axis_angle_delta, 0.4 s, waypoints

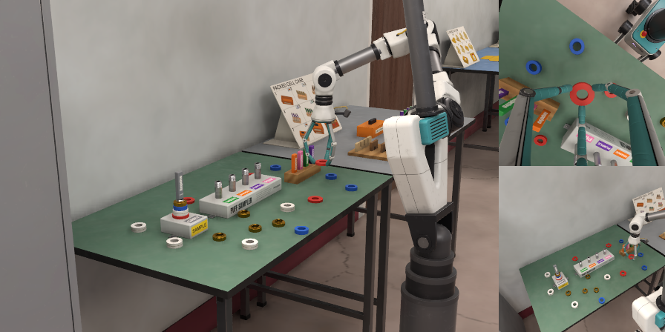R 519 -253 113, 0 0 -100, -10 99 0, 45, tips 0 -28 199, 25 15 199, -25 15 199. Base. Camera -680 1742 795, 58 -76 -29, -80 -60 -2

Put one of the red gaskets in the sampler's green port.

position: -0.1 -0.1 2.6; rotation: -0.47 0.85 0.24 0.2; gripper: 3.0; thumb: 0.0 1.1 -0.2; index: -1.4 -0.8 -0.4; middle: 1.4 -0.8 -0.4
base: 0.0 0.0 0.0
